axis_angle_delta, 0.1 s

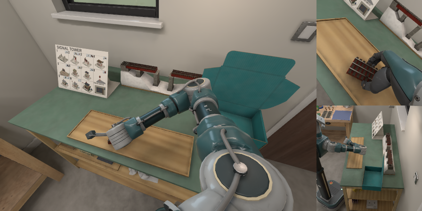R 484 -135 34, 11 14 -98, 80 -60 1, 44, tips 15 18 124, 24 78 125, 7 76 125, -10 40 58, -21 40 53. Base. Head -42 46. Camera 113 -58 608, 52 -46 -72, -67 -74 0

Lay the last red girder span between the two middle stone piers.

position: 0.6 -1.5 2.8; rotation: 0.04 0.06 -1.00 1.0; gripper: 2.9; thumb: 0.1 1.9 -0.4; index: -0.1 -1.1 -0.1; middle: 0.0 -1.2 -0.3; ring: 0.0 0.1 -0.2; little: 0.0 0.1 -0.1
base: 0.0 0.0 0.0
